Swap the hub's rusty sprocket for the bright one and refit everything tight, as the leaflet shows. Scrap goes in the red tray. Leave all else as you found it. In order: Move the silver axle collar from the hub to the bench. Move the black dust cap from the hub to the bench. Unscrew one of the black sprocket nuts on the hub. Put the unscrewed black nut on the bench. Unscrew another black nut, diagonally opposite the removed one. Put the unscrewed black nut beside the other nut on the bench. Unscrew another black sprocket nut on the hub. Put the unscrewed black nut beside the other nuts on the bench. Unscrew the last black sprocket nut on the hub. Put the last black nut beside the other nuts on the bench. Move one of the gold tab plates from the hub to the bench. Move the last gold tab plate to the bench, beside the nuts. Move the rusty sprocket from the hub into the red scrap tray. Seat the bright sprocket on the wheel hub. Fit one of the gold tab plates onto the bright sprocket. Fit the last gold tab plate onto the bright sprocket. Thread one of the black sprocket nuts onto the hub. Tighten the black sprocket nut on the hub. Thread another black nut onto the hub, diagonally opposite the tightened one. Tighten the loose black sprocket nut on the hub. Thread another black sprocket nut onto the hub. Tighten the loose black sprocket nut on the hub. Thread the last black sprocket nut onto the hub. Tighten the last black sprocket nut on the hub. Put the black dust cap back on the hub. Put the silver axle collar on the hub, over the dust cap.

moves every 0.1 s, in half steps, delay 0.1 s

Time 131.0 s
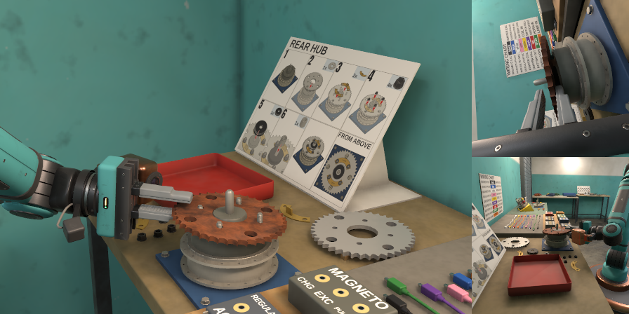C519 R482586445599509489491600501018

R514494495500500500500
hold
hold
hold
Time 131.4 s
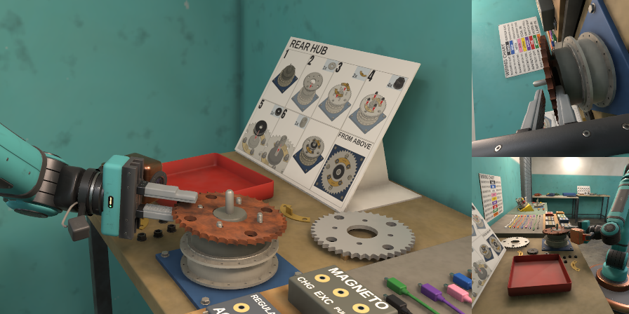C519 R483586445599510489490599501018

R502498498
R498502498500500500500
R498506498500500502482
hold
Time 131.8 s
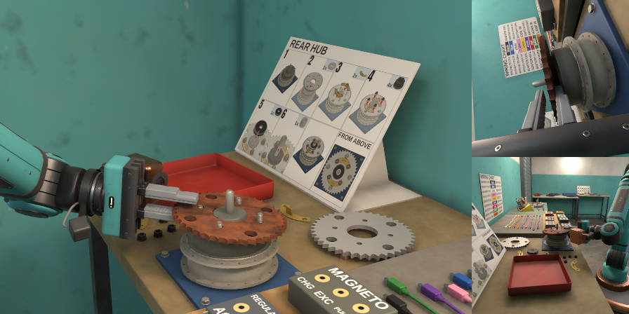C519 R483587445599511489489599501009

R498498498
hold
R498496498500500496500
R498496498500500492500
R498494498499500486500
